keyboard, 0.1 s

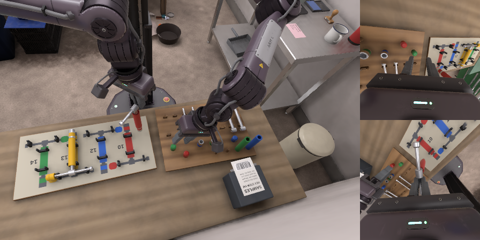R -65 501 327, 13 99 -1, -85 12 52, 7. L 70 599 254, -37 93 -8, -90 -38 -21, 34. Base. Camera 1522, 10 87 48, 99 -11 0

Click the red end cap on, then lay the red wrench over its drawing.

R> f1 s1 i1 e8 j1 x7 L> d7 f7 s4 i1 l5
